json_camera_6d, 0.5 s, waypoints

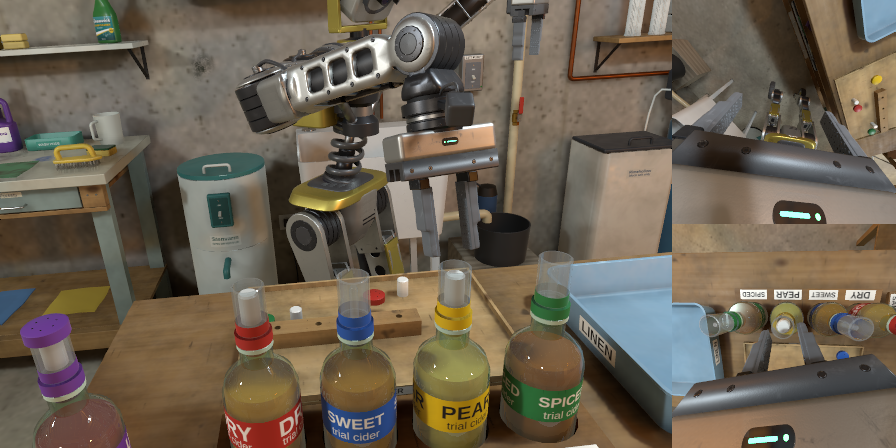R 125 19 557, 14 98 10, -95 17 -27, 37. L 408 -369 1099, 5 92 38, -57 34 -74, 110. Base. Camera 529, -5 -92 -38
{"right": {"position": [0.125, 0.019, 0.557], "rotation": [0.285, 0.058, -0.957, -0.948, 0.165, -0.273], "gripper": 0.037}, "left": {"position": [0.408, -0.369, 1.099], "rotation": [0.817, 0.180, -0.547, -0.574, 0.343, -0.744], "gripper": 0.110}, "base": [0.000, 0.000, 0.000]}

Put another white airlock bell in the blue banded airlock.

{"right": {"position": [0.028, 0.037, 0.711], "rotation": [0.165, 0.124, -0.978, -0.981, 0.121, -0.150], "gripper": 0.037}, "left": {"position": [0.408, -0.369, 1.099], "rotation": [0.817, 0.179, -0.548, -0.574, 0.343, -0.744], "gripper": 0.110}, "base": [0.000, 0.000, 0.000]}
